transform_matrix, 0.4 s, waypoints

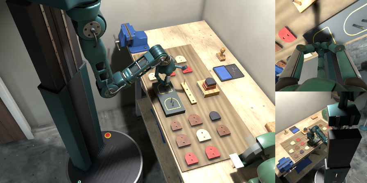R 294 261 921, 0 0 -100, -33 -94 0, 1, tips 0 -9 151, 8 4 151, -7 4 151. Base. Camera 550 -613 1870, -28 60 -75, 91 41 -1
matrix: 0.942 -0.335 -0.002 0.294 -0.335 -0.942 -0.004 0.261 -0.001 0.005 -1.000 0.921; gripper: 0.001; thumb: 0.000 -0.009 0.151; index: 0.008 0.004 0.151; middle: -0.007 0.004 0.151
base: 0.000 0.000 0.000

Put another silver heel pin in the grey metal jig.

matrix: 0.942 -0.335 -0.002 0.294 -0.335 -0.942 -0.004 0.261 0.000 0.004 -1.000 0.916; gripper: 0.000; thumb: 0.000 -0.003 0.148; index: 0.000 -0.001 0.146; middle: 0.000 -0.001 0.147
